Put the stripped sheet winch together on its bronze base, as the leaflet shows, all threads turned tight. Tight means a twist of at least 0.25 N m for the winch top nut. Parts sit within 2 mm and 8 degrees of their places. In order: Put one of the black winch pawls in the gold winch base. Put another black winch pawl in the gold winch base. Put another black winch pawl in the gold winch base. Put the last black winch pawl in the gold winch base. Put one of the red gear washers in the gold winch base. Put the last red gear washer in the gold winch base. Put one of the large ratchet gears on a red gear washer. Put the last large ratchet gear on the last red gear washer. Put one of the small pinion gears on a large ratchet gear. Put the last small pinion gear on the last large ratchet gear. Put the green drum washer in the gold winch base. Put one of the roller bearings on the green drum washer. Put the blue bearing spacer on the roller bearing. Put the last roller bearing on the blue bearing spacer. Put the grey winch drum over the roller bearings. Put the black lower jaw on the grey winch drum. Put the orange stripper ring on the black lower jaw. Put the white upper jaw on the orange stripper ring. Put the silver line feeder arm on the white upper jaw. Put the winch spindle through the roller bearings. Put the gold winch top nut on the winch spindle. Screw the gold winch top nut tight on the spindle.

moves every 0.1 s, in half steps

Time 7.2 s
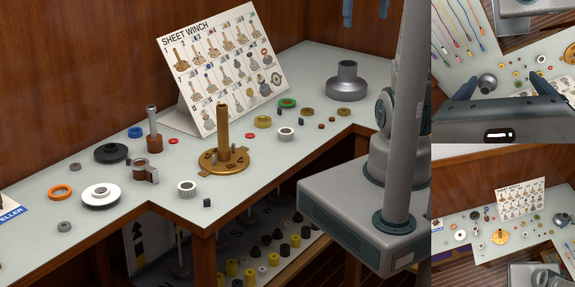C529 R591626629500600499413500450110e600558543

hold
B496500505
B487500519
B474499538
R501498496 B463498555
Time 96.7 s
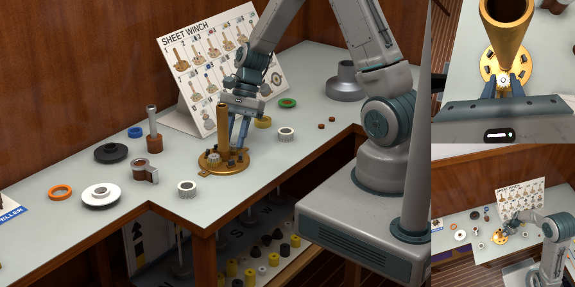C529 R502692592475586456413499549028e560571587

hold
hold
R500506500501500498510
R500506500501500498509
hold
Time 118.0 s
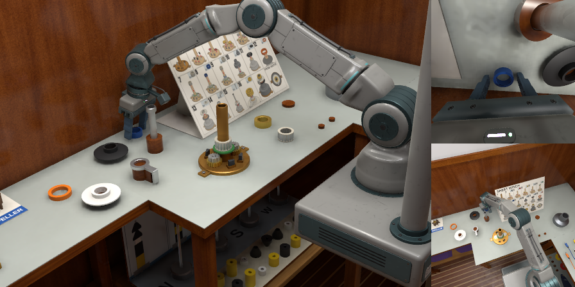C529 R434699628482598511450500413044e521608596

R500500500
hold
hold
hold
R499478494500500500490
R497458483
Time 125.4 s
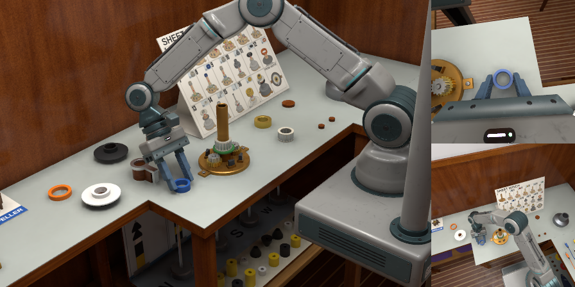C529 R471698557538585463430500429041e521598584

hold
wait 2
R503474502500500500490
R507444507
R517420521
R527410535
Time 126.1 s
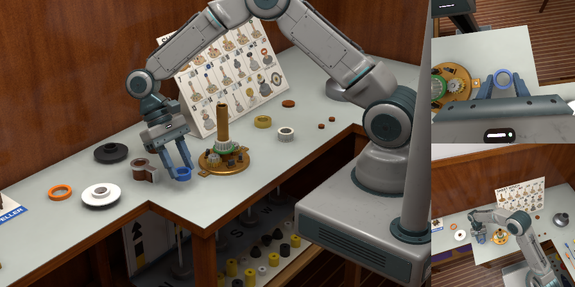C529 R473688559537585463430500429041e526592583

R536404544
R541404547
R543408551500498500500
R545414555
R551424557
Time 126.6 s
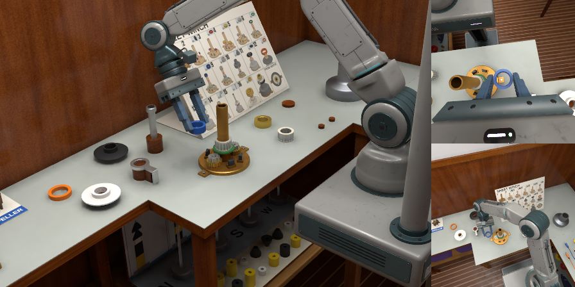C529 R484663571537585463430499429041e542579583

R555438557
R558460554
R554480549501500498500
R538502536
R520516521
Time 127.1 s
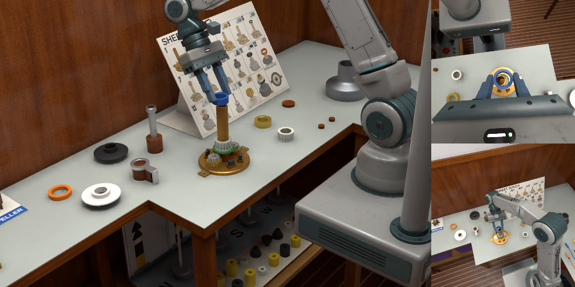C529 R497654584537585463430500429041e553572582

R507514507
R503506502
hold
hold
hold
hold
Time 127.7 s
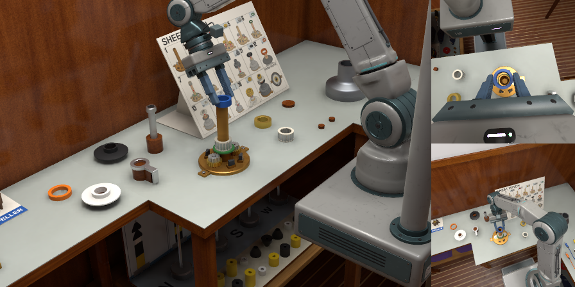C529 R498656585538585463430500429041e553572583

R497504501
R494508501
R496512502
R499518502
R500534500
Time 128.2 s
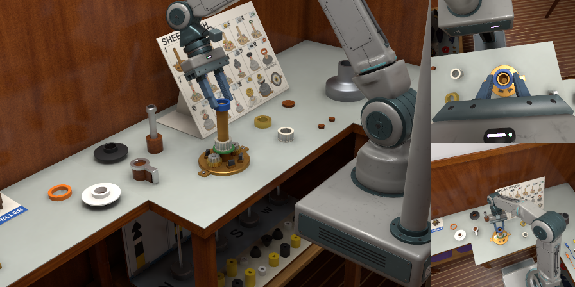C529 R497659586538585463430500429041e552573584

R500550500
R500562500
R500566500e483522525
R501564498
R500560500
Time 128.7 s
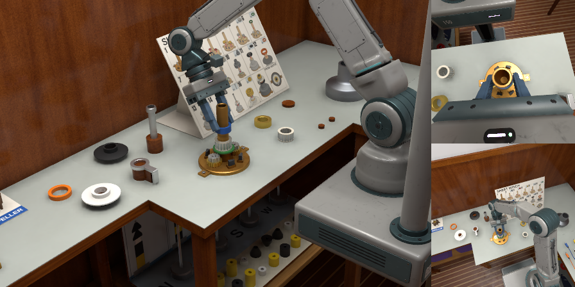C529 R498676586538585463430500429041e547578589

R500542500
R500526500
hold
hold
R500502500500502500510
R500502500500502500508
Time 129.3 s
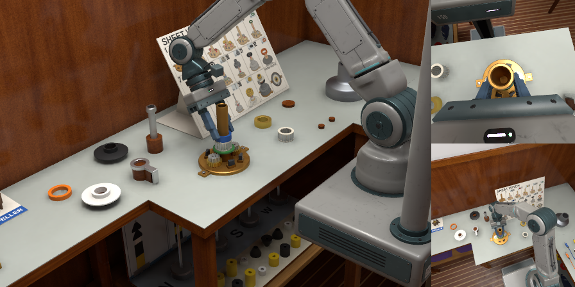C529 R497680586538585463430500429041e545580591

R500502500500500500500
hold
hold
hold
R500500500
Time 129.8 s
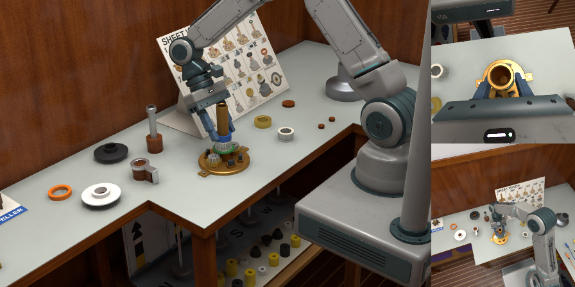C529 R498681586538585463430500429049e545581591

hold
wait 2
R493482510
R487468523
R488470535500502500500
R496480545500504500504
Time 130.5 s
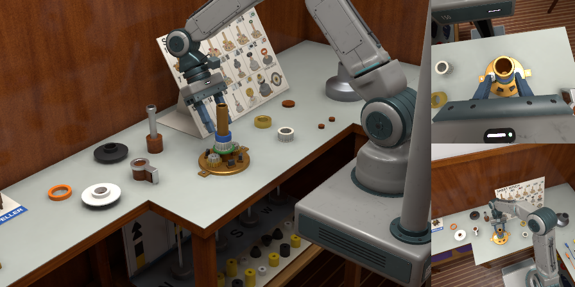C529 R495676590537585463429500429049e545581591

R517492553500504500500
R542502553500504500507
R567508551
R585510546500500500500
R597510539500498500500
